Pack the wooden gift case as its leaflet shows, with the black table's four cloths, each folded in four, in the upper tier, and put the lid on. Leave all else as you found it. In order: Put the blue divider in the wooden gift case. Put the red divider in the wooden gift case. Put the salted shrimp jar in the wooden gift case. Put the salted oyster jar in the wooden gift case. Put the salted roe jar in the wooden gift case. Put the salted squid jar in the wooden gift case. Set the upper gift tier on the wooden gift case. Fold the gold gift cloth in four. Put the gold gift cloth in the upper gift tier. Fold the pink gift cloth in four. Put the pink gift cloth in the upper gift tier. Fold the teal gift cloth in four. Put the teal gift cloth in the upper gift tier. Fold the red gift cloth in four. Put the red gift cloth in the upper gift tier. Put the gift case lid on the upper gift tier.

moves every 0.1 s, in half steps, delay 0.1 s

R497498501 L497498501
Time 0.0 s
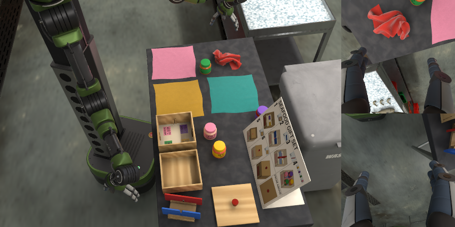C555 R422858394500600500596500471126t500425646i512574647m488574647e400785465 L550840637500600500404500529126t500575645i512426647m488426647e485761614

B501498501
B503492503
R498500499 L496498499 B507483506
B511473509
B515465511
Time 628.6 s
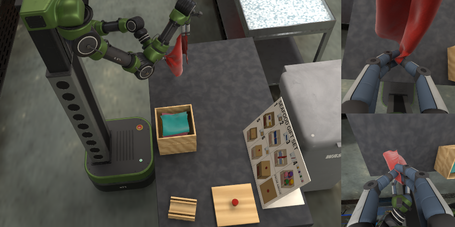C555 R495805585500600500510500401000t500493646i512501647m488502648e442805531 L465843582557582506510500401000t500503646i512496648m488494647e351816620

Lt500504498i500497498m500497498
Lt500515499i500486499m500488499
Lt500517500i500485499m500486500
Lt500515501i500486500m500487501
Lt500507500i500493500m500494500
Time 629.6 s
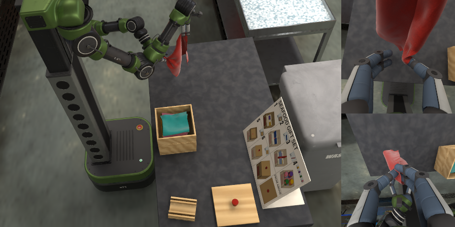C555 R495805585500600500510500401000t500493646i512501647m488502648e442805531 L465843582557582506510500401025t500522645i512480646m488480647e351816620

hold
hold
L494500498500500496500
L491504497501500492500
L485508494502500484500
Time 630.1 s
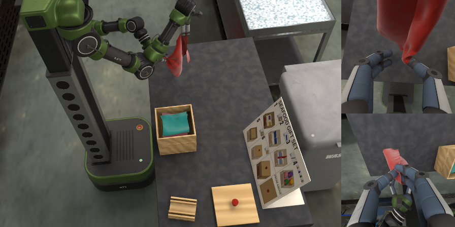C555 R495805585500600500510500401000t500493646i512501647m488502648e442805531 L465843582557582506510500401024t500522645i512480646m488480647e351815620

L481514495504500478500
L476518495504500472500
L476522495504500467500
L479524494504500465500
L484526496505500463500
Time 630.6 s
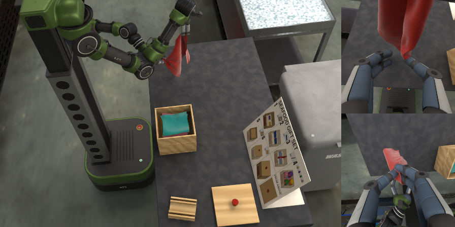C555 R495805585500600500510500401000t500493646i512501647m488502648e442805531 L462846581571570507511500401024t500522645i512480646m488480647e342810629

L491528497505500463500
L492530497505500463500
L494528498504500467500
L494526498505500470500
L496520499503500475500
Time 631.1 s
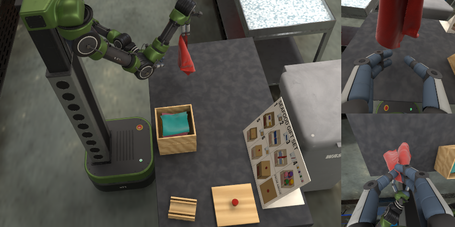C555 R495805585500600500510500401000t500493646i512501647m488502648e442805531 L461852581586551509511500401024t500522645i512480646m488480647e340806640

L497514497502500484500
hold
L498502495501500496500
hold
hold
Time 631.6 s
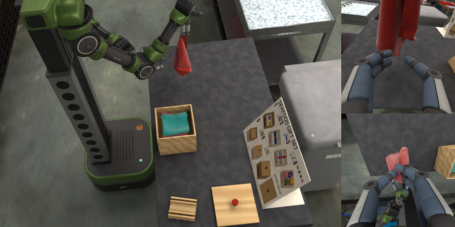C555 R495805585500600500510500401000t500493646i512501647m488502648e442805531 L461854581591541509510500401024t500522645i512480646m488480647e342806642

hold
hold
hold
hold
hold
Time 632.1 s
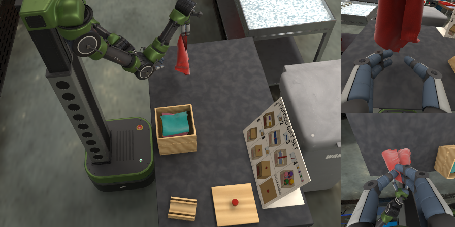C555 R495805585500600500510500401000t500493646i512501647m488502648e442805531 L461854581591540509510500401024t500522645i512480646m488480647e342806643

hold
hold
hold
hold
hold
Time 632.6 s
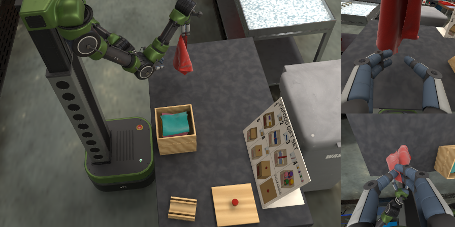C555 R495805585500600500510500401000t500493646i512501647m488502648e442805531 L461854581591540509510500401024t500522645i512480646m488480647e342806643

hold
hold
hold
hold
hold
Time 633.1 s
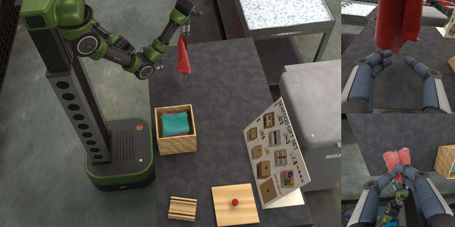C555 R495805585500600500510500401000t500493646i512501647m488502648e442805531 L461854581591540509510500401024t500522645i512480646m488480647e342806643

hold
hold
hold
hold
hold
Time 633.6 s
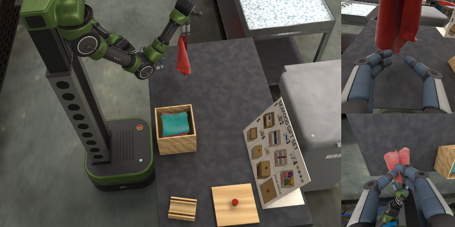C555 R495805585500600500510500401000t500493646i512501647m488502648e442805531 L461854581591540509510500401024t500522645i512480646m488480647e342806643

hold
hold
hold
hold
hold
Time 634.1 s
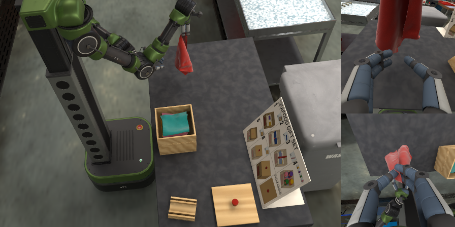C555 R495805585500600500510500401000t500493646i512501647m488502648e442805531 L461854581591540509510500401024t500522645i512480646m488480647e342806643

hold
hold
hold
hold
hold
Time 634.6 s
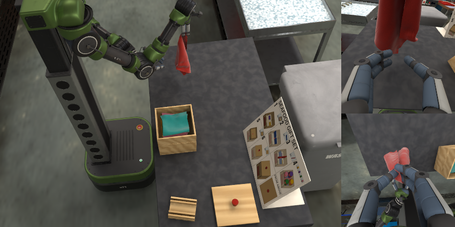C555 R495805585500600500510500401000t500493646i512501647m488502648e442805531 L461854581591540509510500401024t500522645i512480646m488480647e342806643

hold
hold
hold
hold
hold
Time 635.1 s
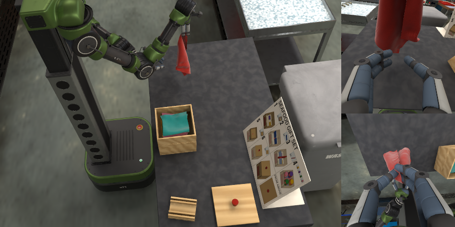C555 R495805585500600500510500401000t500493646i512501647m488502648e442805531 L461854581591540509510500401024t500522645i512480646m488480647e342806643

hold
hold
hold
hold
hold
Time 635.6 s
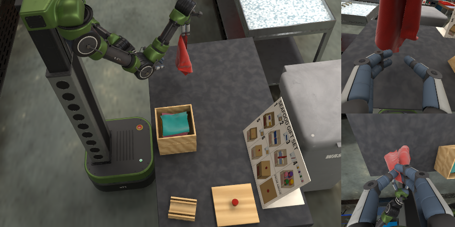C555 R495805585500600500510500401000t500493646i512501647m488502648e442805531 L461854581591540509510500401024t500522645i512480646m488480647e342806643

hold
hold
hold
hold
hold
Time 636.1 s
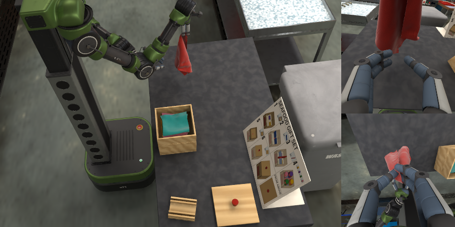C555 R495805585500600500510500401000t500493646i512501647m488502648e442805531 L461854581591540509510500401024t500522645i512480646m488480647e342806643

hold
hold
hold
hold
hold
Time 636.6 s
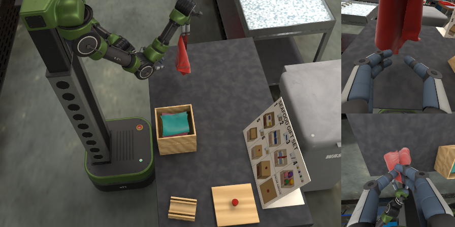C555 R495805585500600500510500401000t500493646i512501647m488502648e442805531 L461854581591540509510500401024t500522645i512480646m488480647e342806643

hold
hold
hold
hold
hold
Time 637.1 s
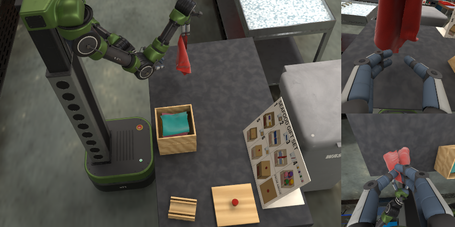C555 R495805585500600500510500401000t500493646i512501647m488502648e442805531 L461854581591540509510500401024t500522645i512480646m488480647e342806643

hold
hold
hold
hold
hold
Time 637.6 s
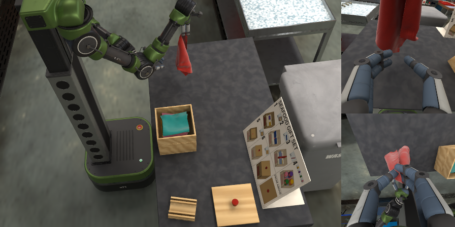C555 R495805585500600500510500401000t500493646i512501647m488502648e442805531 L461854581591540509510500401024t500522645i512480646m488480647e342806643

hold
hold
hold
hold
hold
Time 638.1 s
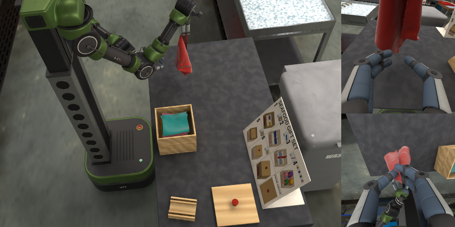C555 R495805585500600500510500401000t500493646i512501647m488502648e442805531 L461854581591540509510500401024t500522645i512480646m488480647e342806643

hold
hold
hold
hold
hold
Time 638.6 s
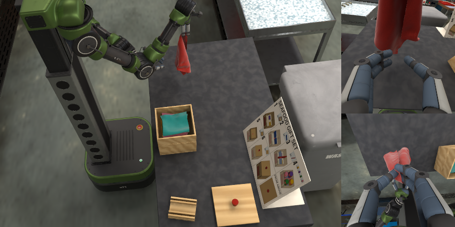C555 R495805585500600500510500401000t500493646i512501647m488502648e442805531 L461854581591540509510500401024t500522645i512480646m488480647e342806643

hold
hold
hold
hold
hold
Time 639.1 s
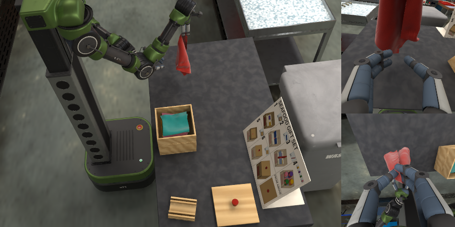C555 R495805585500600500510500401000t500493646i512501647m488502648e442805531 L461854581591540509510500401024t500522645i512480646m488480647e342806643

hold
hold
hold
hold
hold
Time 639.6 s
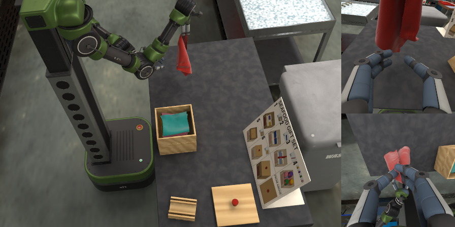C555 R495805585500600500510500401000t500493646i512501647m488502648e442805531 L461854581591540509510500401024t500522645i512480646m488480647e342806643

hold
hold
hold
hold
hold
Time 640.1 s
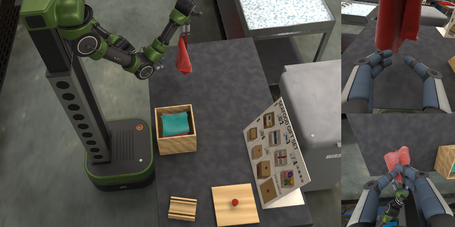C555 R495805585500600500510500401000t500493646i512501647m488502648e442805531 L461854581591540509510500401024t500522645i512480646m488480647e342806643

hold
hold
hold
hold
hold
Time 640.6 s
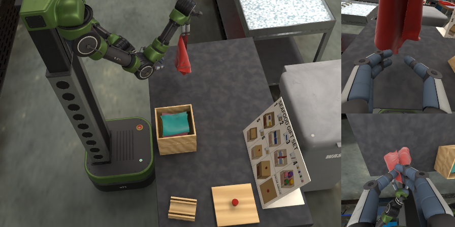C555 R495805585500600500510500401000t500493646i512501647m488502648e442805531 L461854581591540509510500401024t500522645i512480646m488480647e342806643

hold
hold
hold
hold
hold
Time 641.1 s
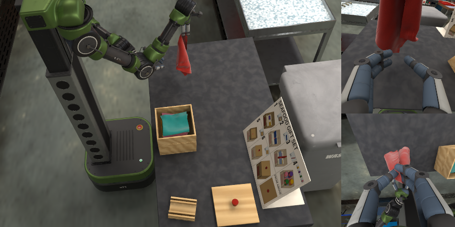C555 R495805585500600500510500401000t500493646i512501647m488502648e442805531 L461854581591540509510500401024t500522645i512480646m488480647e342806643

hold
hold
hold
hold
hold
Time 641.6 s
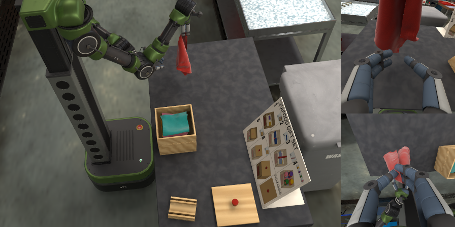C555 R495805585500600500510500401000t500493646i512501647m488502648e442805531 L461854581591540509510500401024t500522645i512480646m488480647e342806643

hold
hold
hold
hold
hold
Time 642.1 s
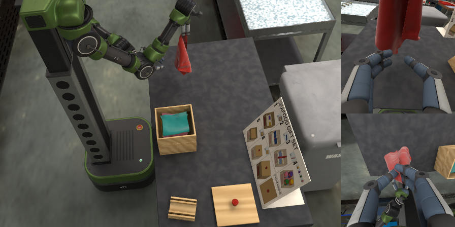C555 R495805585500600500510500401000t500493646i512501647m488502648e442805531 L461854581591540509510500401024t500522645i512480646m488480647e342806643

L498500499504502500500
L498500499507506498500e491500490
L499500502513510499500e482498479
L499500502515514499500
L502498501518518498500
L503498499523524496500
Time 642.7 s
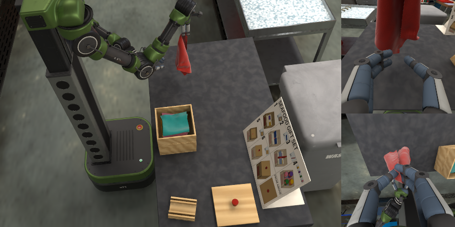C555 R495805585500600500510500401000t500493646i512501647m488502648e442805531 L461855582592540508506506400024t500522645i512480646m488480647e340805640

L502496501527528495500
L502496501530530494500
L502496501530530494500
L504498501531532497500
L503498503531530497500
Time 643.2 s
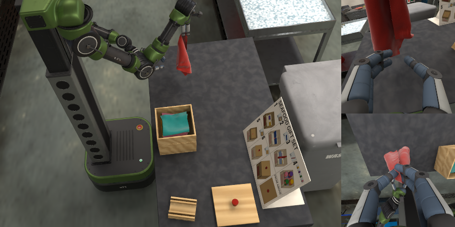C555 R495805585500600500510500401000t500493646i512501647m488502648e442805531 L461854582593536497488525404024t500522645i512480646m488480647e334805629

L505498504531530497500
L502500505532530495500
L504500506532530495500
L502500505533530497500
L505498504531530497500
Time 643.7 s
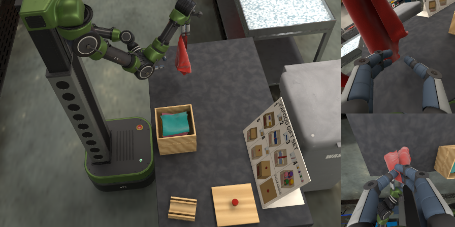C555 R495805585500600500510500401000t500493646i512501647m488502648e442805531 L462854583593534486470544415024t500522645i512480646m488480647e333806617

L503498503532528495500
L505500504531526490500
L504502501531524486500
L506504502530522481500
L504506501528522476500
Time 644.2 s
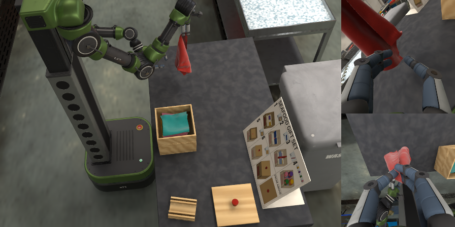C555 R495805585500600500510500401000t500493646i512501647m488502648e442805531 L464854583590533473457566438024t500522645i512480646m488480647e336809611

L506504502527520474500
L506504502527520472500
L506504502527520472500
L506506502527520472500
L506506502527518472500
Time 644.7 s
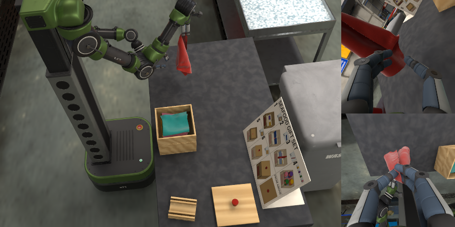C555 R495805585500600500510500401000t500493646i512501647m488502648e442805531 L465855584591523466463583457024t500522645i512480646m488480647e337809609

L506506502527518472500
L506504502529518472500
L505504504529520474500
L506504502527520474500
L506504502527520474500
